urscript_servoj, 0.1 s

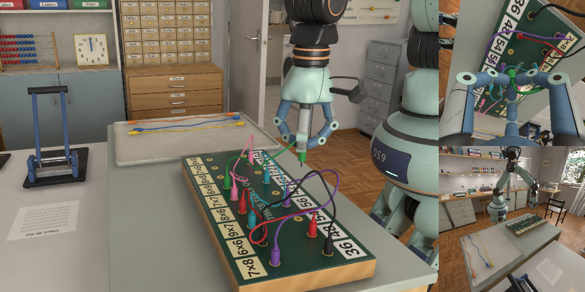R joints -25 27 96 -3 51 28, 463 220 187, 1 0 -100, 100 -1 1, 8, tips 0 -13 132, 12 7 132, -9 5 131. Torso joints 302. Base. Camera 768 777 436, -24 -90 -37, -96 26 0
servoj([-0.4432, 0.4740, 1.6831, -0.0604, 0.8869, 0.4844])
rq_move(240)
set_thumb([0.000, -0.013, 0.132])
set_index([0.012, 0.007, 0.132])
set_middle([-0.009, 0.005, 0.131])
set_torso([0.302])
set_base([0.000, 0.000, 0.0000])

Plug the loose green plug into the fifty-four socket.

servoj([-0.4428, 0.5268, 1.7112, -0.0640, 0.8043, 0.4899])
rq_move(255)
set_thumb([0.000, -0.007, 0.128])
set_index([0.005, 0.003, 0.126])
set_middle([-0.002, 0.001, 0.126])
